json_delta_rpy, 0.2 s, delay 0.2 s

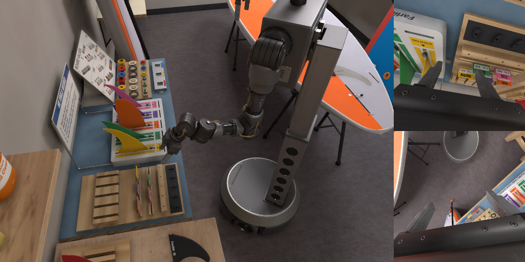R 300 -97 508, 0 0 -100, 0 100 0, 110. L 394 523 93, 44 33 -84, -60 80 0, 70. Base. Camera -126 1166 1105, 32 -60 -73, -89 -46 -1

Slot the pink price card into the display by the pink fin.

{"left": {"position": {"x": -13.0, "y": 42.4, "z": -5.2}, "rotation": {"roll": -0.2, "pitch": -0.3, "yaw": -0.1}}}
